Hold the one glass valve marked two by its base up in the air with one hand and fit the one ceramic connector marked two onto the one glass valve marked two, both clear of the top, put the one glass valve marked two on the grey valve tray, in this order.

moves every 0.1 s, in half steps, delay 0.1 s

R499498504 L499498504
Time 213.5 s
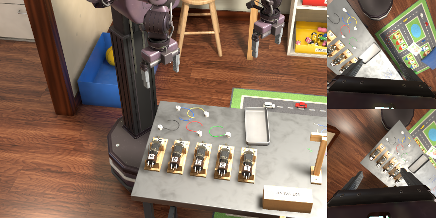C543 R486757559500600500578500562110e425684604 L581775617500600500578500562110e566693691

R498498502
R495502495498498498500
R488508486494496497500
R477512474493496495500
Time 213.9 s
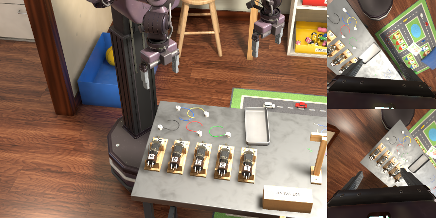C543 R486757558501600499577499563110e425684604 L581774617500600500578500562110e566693691

R469516463489494492500
R464524456487490490500
R460530452486490488500
R459536450482490485500 L499500504
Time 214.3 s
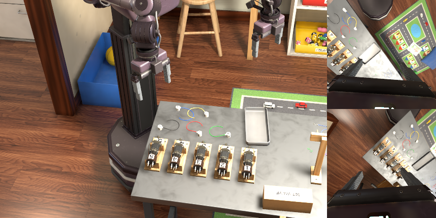C543 R479762549508599491573500568110e416688603 L581774617500600500578500562110e566693691

R461540450479488481500e434536498
R464544454477490480500e431542502
R472548459477492478500e431552504
R479550465475492476500e430562506
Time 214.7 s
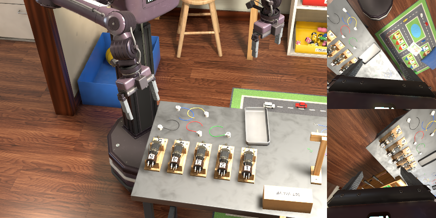C543 R471772537523595477568501573110e400696603 L581774617500600500578500562110e566693691

R488548472473496474500e432570510
R497546481474498472500e435574515
R505540491476502470500e443578518
R514532500476504470500e450582521
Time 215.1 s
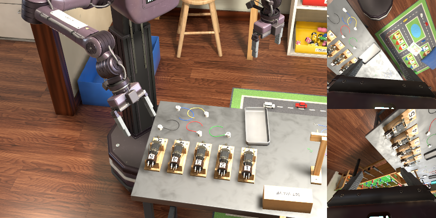C543 R469783531542582461566502575110e384712605 L581774617500600500578500562110e566693691

R519526507478508471500e460580523
R523518509480510473500
R522510513484512473500
R522506515485512476500
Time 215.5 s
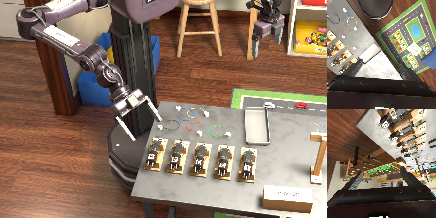C543 R473789531555564446571498570110e374730611 L581775617500600500578500562110e566693691

R520500517489512478500e491556519
R516496518493512481500
R514494516494510483500
R510496514496508487500e501526508
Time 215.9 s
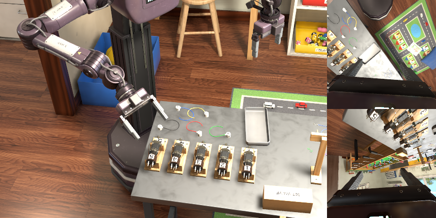C543 R478789534558551437577491564110e371745616 L581774617500600500578500562110e566693691

R506496511497506492500e501522506
Re502512502
hold
R499498504498500500500
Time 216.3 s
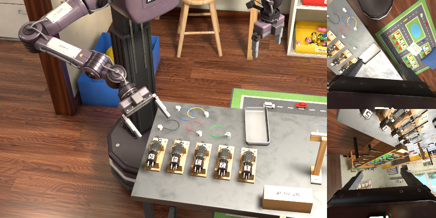C543 R479789535559547434578488561110e371750618 L581775617500600500578500562110e566693691

hold
hold
hold
hold
R497496508
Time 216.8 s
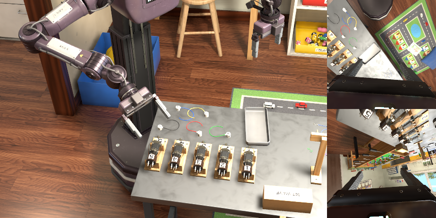C543 R479789535559547434578489561110e371750618 L581775617500600500578500562110e566693691

R495494509
hold
hold
R499498504
hold
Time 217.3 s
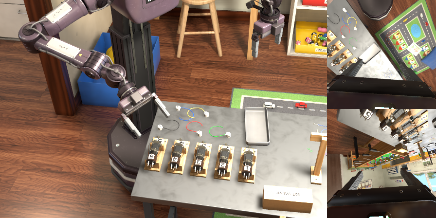C543 R479788536559547434578488561110e370751619 L581774617500600500578500562110e566693691

R499500504 L499502504
R499510504e503506494 L499512504e497516493
R497526504e503522494 L499528504e497532493
R497540504e503534494 L499542504e499544494
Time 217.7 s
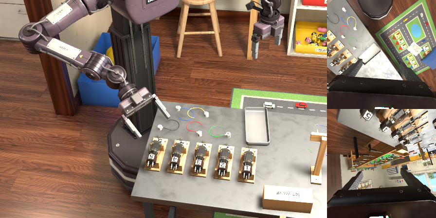C543 R479791536559547434578489561110e370752619 L581777617500600500578500562110e566694691

R499546504e503536494 L500548502e501548494
R499542504e503536494 L501544504e499546494
R499536504e503538496 L501538504e497544495
R499536504e503540496 L499538504e497544493
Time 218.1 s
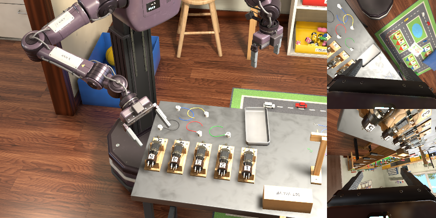C543 R479801536559547434578489561110e370760619 L581787617500600500578500562110e567703691

R497536506e503536496 L499536504e497542493
R497528504e501534496 L499530504e495538495
R499514504e501524494 L499516504e493526495
hold
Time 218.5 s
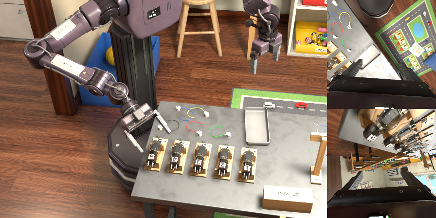C543 R479809536559547434578489561110e370769619 L581795617500600500578500562110e566712691

hold
hold
hold
R510500503504502501460 L492506501498502500460
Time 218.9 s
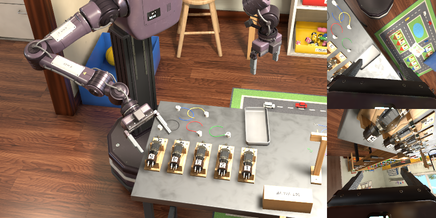C543 R479809536559547434578489561110e370770619 L581794617500600500578500562110e566713691

R516500500508506503460 L482512499496506499460
R518500499508510503460 L476514501496508499460
R522502499508512503500 L472516500496510499500
R528504502510510503500 L470518500496510499500
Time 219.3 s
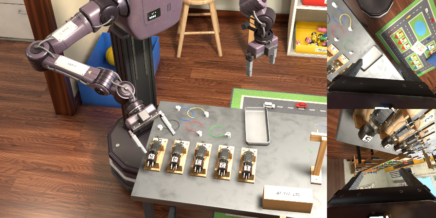C543 R483809535554551433582487556101e373768614 L577797616501600498581501559102e567713692

R538504501514514504461e572596480 L460524498494512499460
R555506496519520507500e616614468 L442534494492518499460
R573506496523524509500e652596457 L428540492490524499472
R579504497523528509500 L424542491490524499500
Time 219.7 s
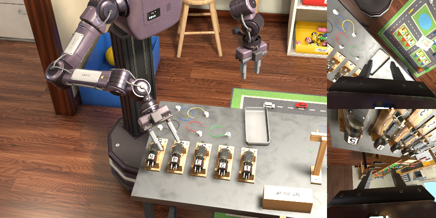C543 R493811534543561434589484543055e389787609 L566804614501600493588502548044e569715693

R577502497521530511500 L422542493488524498500
R573502496521530511500 L422546495488524498500
R573504498519530511500 L424546493488524496500e489516476
R573510498517530510500e645490503 L428550492490522497500e484516469
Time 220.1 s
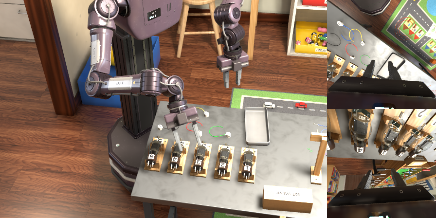C543 R510813533523575438597486519055e425796602 L549814612501599485595504531038e570719691

R573516498517530510500e624480512 L432554494491522495500
R572526502519532511500e602458505 L436558495491520495500
R566530502515532510500 L442556494492518497500
R555530500511528510500 L450550497492516497500
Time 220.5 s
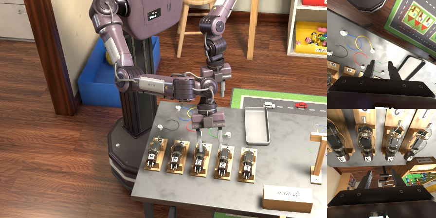C543 R527817532503584446600494495055e454791603 L534827610502598478599502515038e566723684

R541526498509522507500 L462540499494512497500
R527518498506514503500 L474526500496508499500
R512510500502508500500 L486514500496504499500
hold
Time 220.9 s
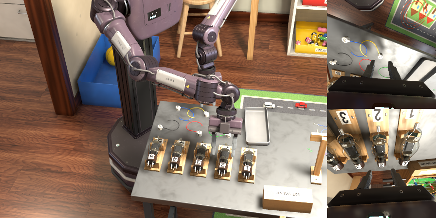C543 R536822532490587451598500481055e467779603 L527835609501597474600500507038e563728679

L498500502
hold
hold
hold
hold
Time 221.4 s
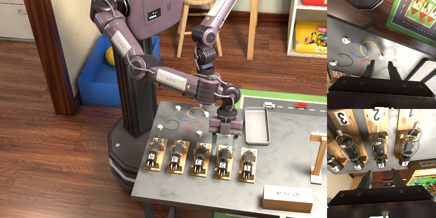C543 R536823532490587451598500480055e468778604 L526835609502596474600500507038e563729678

L501496504
R497500504
hold
R499498504
hold
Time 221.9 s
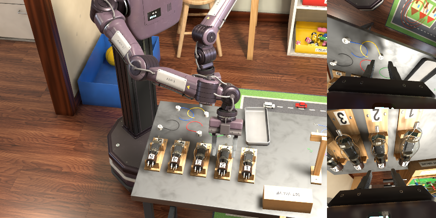C543 R536823532490587451598500480055e468778604 L526835609502596474600500507038e564728678

R499498504 L500500502
R498508502 L498508502
R496520497 L498518500
R495536493 L498530498
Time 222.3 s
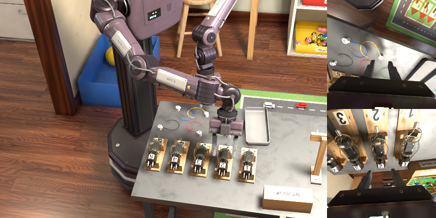C543 R536824531491587451598500480055e468778604 L526836609502596474600500507038e563729678

R493546491 L498538498
R495542491 L498534498
R497532495 L498526500500500500500
R498518500 L500514500e503522496
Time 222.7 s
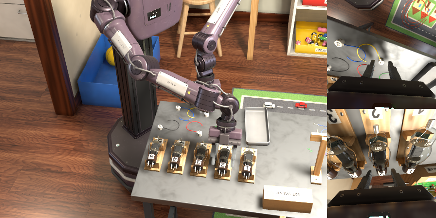C543 R535833529490587452598500480055e468778604 L526843608502597474600500507038e563734676

R498508502 L500508502e508522501
R497500504 Le502514498
R497498506500500502500
hold
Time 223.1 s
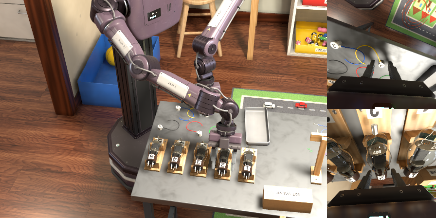C543 R535836528490587451598500480055e468779604 L526846608502597474600500507038e563738675

R497496504500500500460 L500498502500500500462
R497496504498500500460
R497498504498500500460
R497498506500500500460
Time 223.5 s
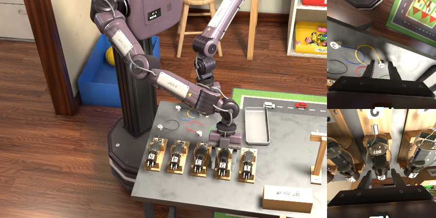C543 R535836528490587451598500480053e468778604 L526846607502597474600500507038e563737675

R497498506500500500461
hold
hold
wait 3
R499488504 L499498508
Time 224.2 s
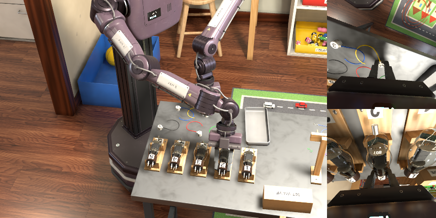C543 R535836528490586451598500480033e468779604 L526846607502597474600500507017e563737675

R499478504 L498496516
R497464504 L496496528
R497454506 L494496540e520510515
R496448512503502496500 L493492549e529516522
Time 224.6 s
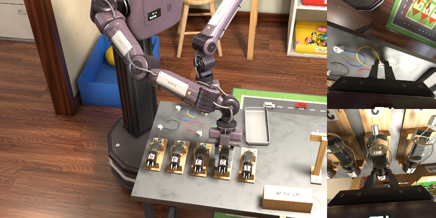C543 R535831528490586451598500480033e468778604 L525845612502597474600500507017e565737676

R497448518503504494500 L492486555e527506524
R495458523503506492500 L493472548
R492466527502506488500e493514503 L495458536
R491474531502508486500 L497444520496502501500
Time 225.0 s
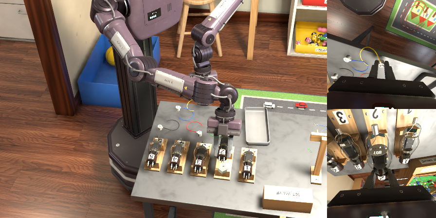C543 R535821531493588453597495477033e466779603 L524841622502596474600500507017e570737682

R491478535504510484500 L503436505491502505500
R491480537506510485500 L509438491484500510500
R493480535504508484500 L515444482476502511500e534486556
R493478535504508486500 L518448476470502514500
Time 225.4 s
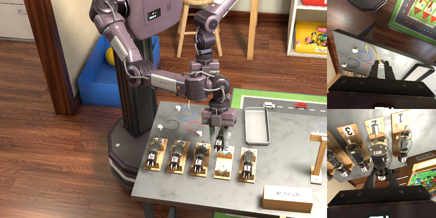C543 R533817538501590455594484470033e465787607 L525828622497594465600506506017e576731691

R491478537504510486500 L518450474467502515500
R491478535504510484500 L520450473465502515500
R491480535502510484500 L520450471465502517500
R491480535502510484500 L518452470465502517500e529526567
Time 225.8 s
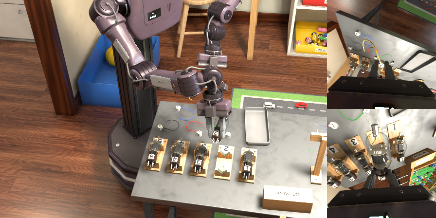C543 R531812545509590458589474463033e466796614 L530816615486581443598518501017e584732706

R491478533504508484500 L518452472465504515500e522528560
R491478533504508484500 L518450472465504515500e520530559
R491478533504510484500 L520448473465502517500e515532553
R489478533504510484500 L520448475465502517500
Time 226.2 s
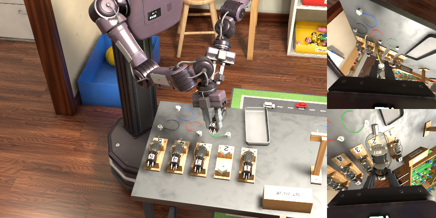C543 R529808553517590459583465456033e469802623 L534806609476561425595529493017e590738720

R489480533504510484500e504518531 L520448475465502515500
R489480533504510484500e498518528 L520446475465502515500
R489478531504510484500e496518526 L518448474465502517500
R490480529504508486500e495516523 L516452474467502515500
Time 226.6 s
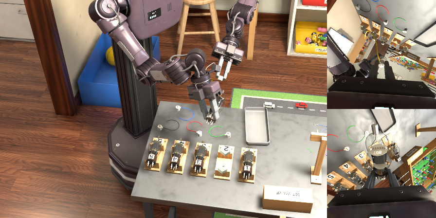C543 R527803560524589461574457449033e471806631 L539794603468536412591537482017e591745729

R492482527502506488500e495514520 L514458476472502512500
R493486521501506490500e494510513 L507470477478502509500
R494490513503504492500e495506507 L499484478485500508500
R497494508e494504501 L493494479491500505500
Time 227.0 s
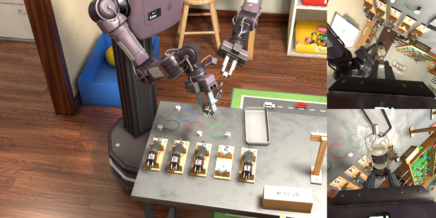C543 R526800565530587461568452444033e470809636 L542786597465516408587541474017e592750729

R497498504500500498500 L492500485
L493502493
L496500497
hold
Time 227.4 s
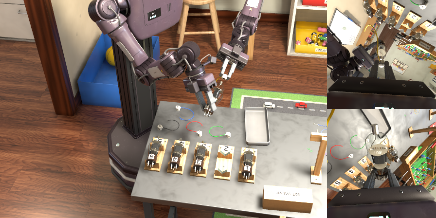C543 R526800565531587461567451444033e469810637 L541787594465513407587541473017e592752726

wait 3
R498498500 L496498501
R496498497 L494498501
R496498499
hold
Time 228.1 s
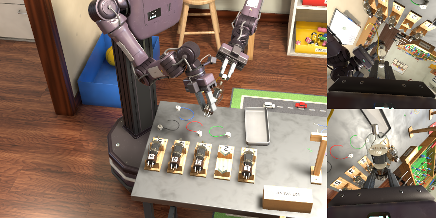C543 R526800565531587461567451444033e469810637 L541787594465513407587541473017e592752725

hold
L495500495
L490502488
L488502486
L490502488
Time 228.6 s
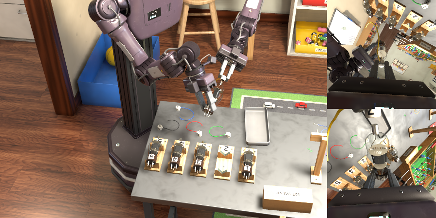C543 R526800565531587461567451444033e469810637 L540787592465513407587542473017e591752724

L493502491
L493502493
L495502495
L495500495
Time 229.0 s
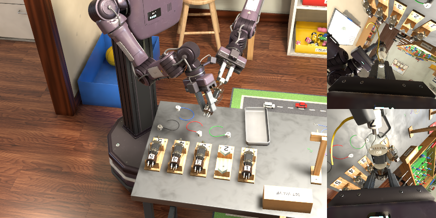C543 R526800565531587461567451444033e469810637 L539788590465513407587541473017e591753721

hold
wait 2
L495500495
L492504489
L488506484
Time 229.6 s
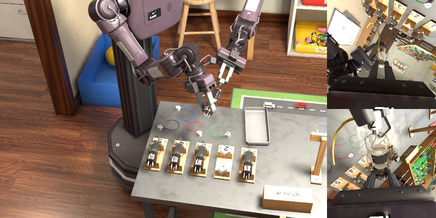C543 R526800565531587461566451443033e469810637 L538788590465513407587541473017e591753720

L486506482
L486506484
L488504486
hold
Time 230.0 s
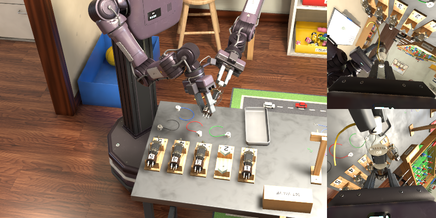C543 R525801564530587461566452443033e468810636 L538789588465513407587542473017e590754718

hold
L492498497
L495496503
L499494508e500494500
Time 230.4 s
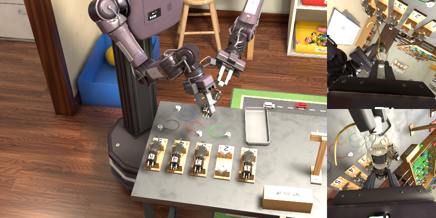C543 R525801564530587461566452443033e468810636 L538789588465513407587541473017e590754718

L501494510e501490504
L501494508
hold
hold
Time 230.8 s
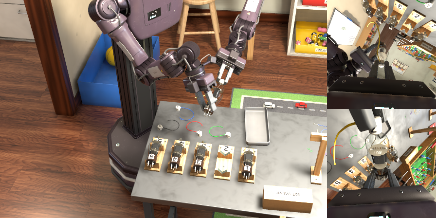C543 R526800565531587462567451444033e469810637 L538788590465513407587541473017e591753720

L498500500
L496500499500500500521
L496500499
hold
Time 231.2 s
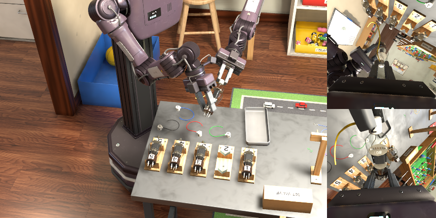C543 R526800565531587461567451444033e469810637 L538788589465513407587542473017e591753719

hold
hold
hold
L500500502
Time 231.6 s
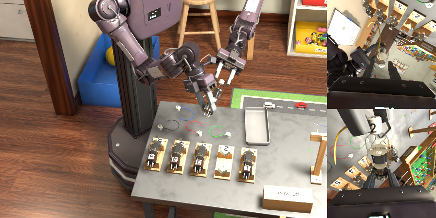C543 R526800565531587461567451444033e469810637 L538788589465513407587542473038e591753719

L503498510
L505494519
L511490534
L521486552
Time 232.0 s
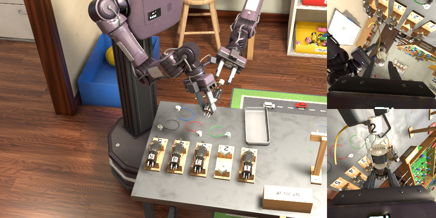C543 R526800565531587461567451444033e469810637 L539788592465513407587542473038e591753721

L531484567
L539484578e500490587
L544484587e490490600
L547482592e483496607
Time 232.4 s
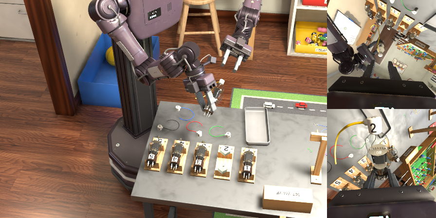C543 R526800565531587461567451444033e469810637 L547785607465513407587542473038e592751738

L549482594e471504613
L547482592e462506606
L541486581
L533488565
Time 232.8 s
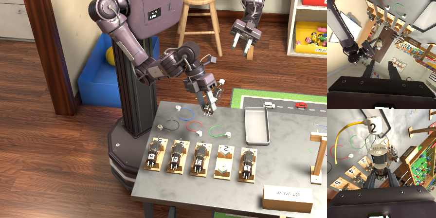C543 R526800565531587461567451444033e469810637 L558781628465513407587542473038e585751764

L520492541
L507494519
L501496506
hold
